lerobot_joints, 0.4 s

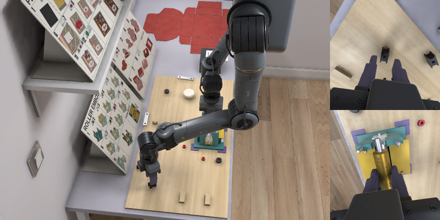R joints -3 19 -64 100 -35 -80 10, 142 -6 123, -1 0 -100, 100 0 -1, 25. L joints -8 -5 8 82 13 -73 12, 355 281 67, -1 0 -100, 54 -84 0, 32. Torso joints 785. Base. Camera 108 1310 1498, 12 -70 -71, -99 -14 -3
{"right_j1.pos": -2.9, "right_j2.pos": 19.1, "right_j3.pos": -64.2, "right_j4.pos": 100.1, "right_j5.pos": -34.9, "right_j6.pos": -79.6, "right_j7.pos": 10.1, "right_grip.pos": 27, "left_j1.pos": -7.6, "left_j2.pos": -4.7, "left_j3.pos": 8.0, "left_j4.pos": 81.7, "left_j5.pos": 12.5, "left_j6.pos": -73.5, "left_j7.pos": 11.8, "left_grip.pos": 34, "t1.pos": 785.2, "forward.pos": 0.0, "left.pos": 0.0, "turn_left.pos": 0.0}

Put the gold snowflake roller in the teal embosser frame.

{"right_j1.pos": 0.8, "right_j2.pos": 19.8, "right_j3.pos": -69.7, "right_j4.pos": 95.7, "right_j5.pos": -31.0, "right_j6.pos": -74.8, "right_j7.pos": 11.0, "right_grip.pos": 0, "left_j1.pos": -7.6, "left_j2.pos": -4.7, "left_j3.pos": 8.0, "left_j4.pos": 81.7, "left_j5.pos": 12.5, "left_j6.pos": -73.5, "left_j7.pos": 11.8, "left_grip.pos": 34, "t1.pos": 785.3, "forward.pos": -0.1, "left.pos": 0.1, "turn_left.pos": 0.0}
